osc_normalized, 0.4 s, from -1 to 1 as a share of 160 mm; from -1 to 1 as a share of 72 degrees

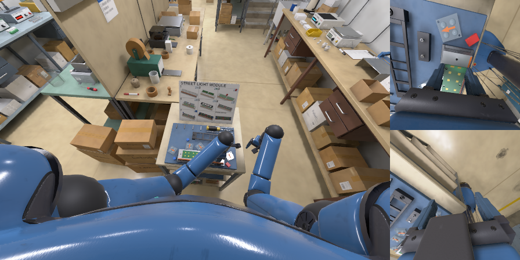R 451 -335 97, 0 0 -100, -59 -81 0, 94. L 406 -109 80, 1 1 -100, -100 0 -1, 49. Base. Camera 99 6 845, 53 5 -84, 9 -100 0

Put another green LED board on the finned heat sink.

[0.000, 0.000, 0.000, 0.000, 0.000, 0.000, -1.00, 0.001, -0.003, -0.070, 0.000, 0.000, 0.000, 0.20, 0.000, 0.000, 0.000]
